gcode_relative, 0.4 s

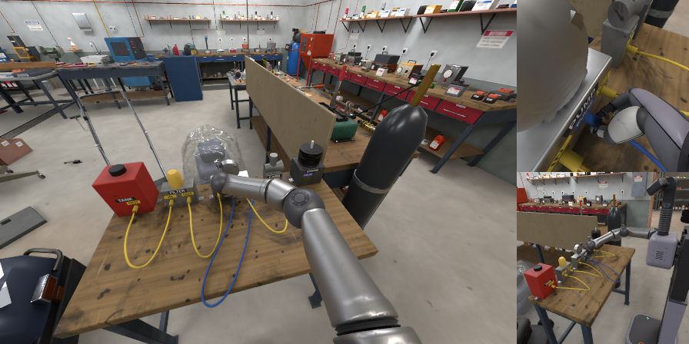R 672 -25 56, 53 34 -77, 2 -92 -39, 3, tips 10 29 103, 13 52 106, 5 37 53, -8 37 47. Base. Camera 131 -22 614, 75 -17 -64, -22 -98 0

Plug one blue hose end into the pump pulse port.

G91 G1 X-0.3 Y-0.7 Z-0.9 A0.3 B0.3 C0.0 S0.0
M100 (base) 0.4 0.2 0.0
